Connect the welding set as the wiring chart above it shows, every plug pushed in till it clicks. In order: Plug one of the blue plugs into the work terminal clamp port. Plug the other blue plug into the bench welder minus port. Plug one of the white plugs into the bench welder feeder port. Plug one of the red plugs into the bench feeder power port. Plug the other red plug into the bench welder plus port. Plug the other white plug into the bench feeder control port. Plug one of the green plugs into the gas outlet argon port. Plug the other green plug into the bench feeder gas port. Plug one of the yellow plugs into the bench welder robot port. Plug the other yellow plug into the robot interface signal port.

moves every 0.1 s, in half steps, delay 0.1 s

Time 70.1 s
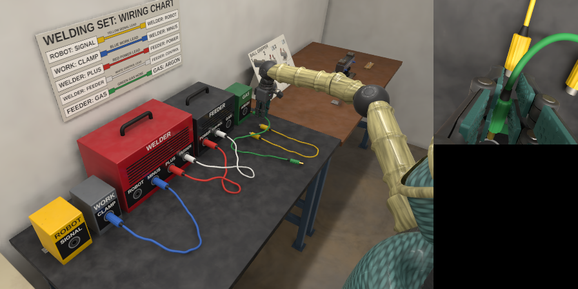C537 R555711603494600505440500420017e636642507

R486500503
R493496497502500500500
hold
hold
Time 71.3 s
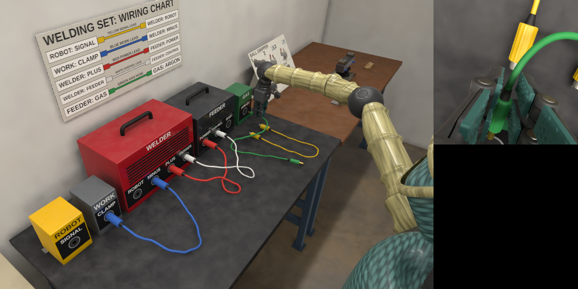C537 R553712605493600505441500419017e632644508

R481496508
R482496510
R489498506
hold
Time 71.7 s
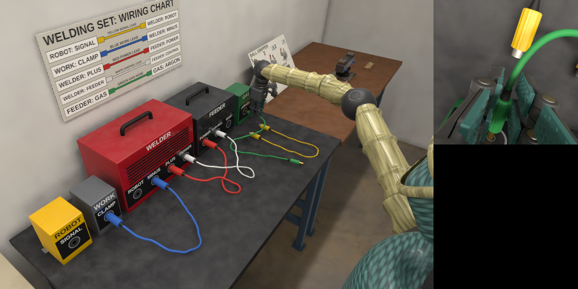C537 R550712607493600505442500419017e626645508

hold
hold
R491498506
R482498514
R479500515
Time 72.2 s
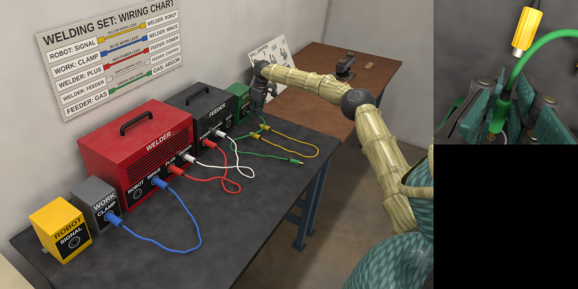C537 R549712607493600505442500418017e624646508

R482500512
R488500509
hold
R500500500
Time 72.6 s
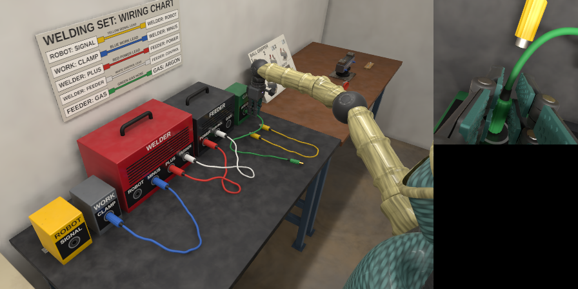C537 R547711609494600504443500418017e618649508

R505500495
R507500494
hold
R503498495
